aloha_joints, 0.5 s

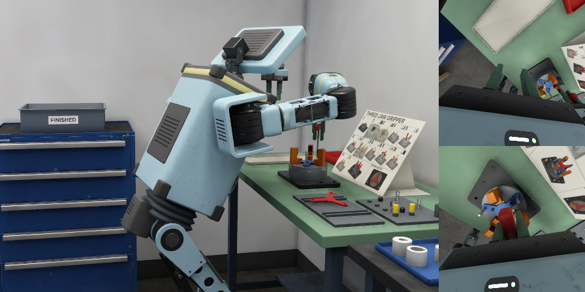R joints 126 5 -84 81 -81 98 -150, 489 37 175, 0 0 -100, 73 -68 0, 17. L joints 149 59 -91 97 111 -114 -109, 455 359 306, 0 0 -100, 49 -87 0, 38. Torso joints 405. Base. Camera -628 -1768 487, 36 92 -17, 93 -36 1
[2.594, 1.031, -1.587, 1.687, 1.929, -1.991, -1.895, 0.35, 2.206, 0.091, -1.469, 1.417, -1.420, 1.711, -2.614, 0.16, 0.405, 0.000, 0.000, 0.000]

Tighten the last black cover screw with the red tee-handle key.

[2.594, 1.031, -1.587, 1.686, 1.928, -1.991, -1.895, 0.35, 2.191, 0.095, -1.478, 1.427, -1.431, 1.698, -2.610, 0.07, 0.405, 0.000, 0.000, 0.000]
